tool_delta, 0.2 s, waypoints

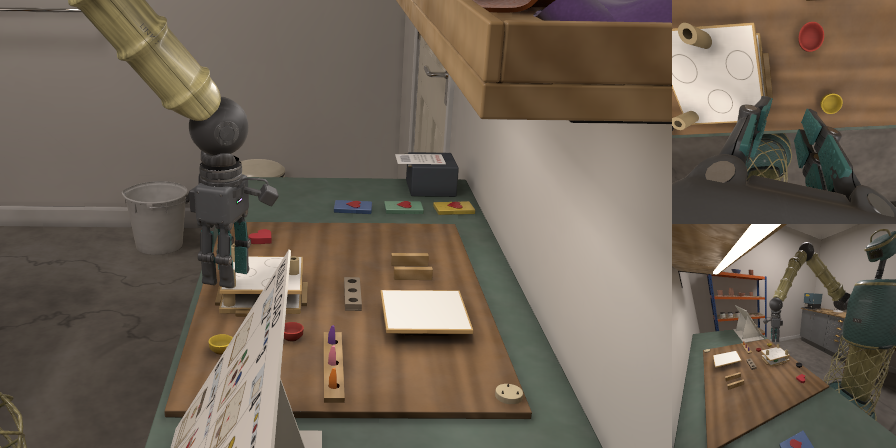R -165 548 1150, 1 100 0, -32 1 -95, 42. Base. Camera 660, 1 38 93, 100 -2 0

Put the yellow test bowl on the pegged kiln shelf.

R516547520500500500507 B500500500
